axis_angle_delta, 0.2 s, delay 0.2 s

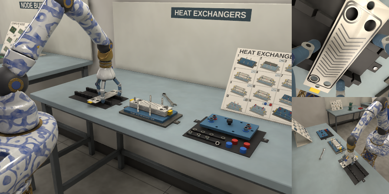R 499 -161 31, 2 4 -100, -39 -92 -4, 101, tips 0 -45 149, 56 32 147, -56 33 147. Base. Camera -675 -660 496, 91 23 -35, 24 -97 -1

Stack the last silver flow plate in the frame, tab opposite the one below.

gripper: 9.4; thumb: 0.0 1.1 -0.1; index: 0.0 0.0 0.0; middle: 0.0 0.0 0.0
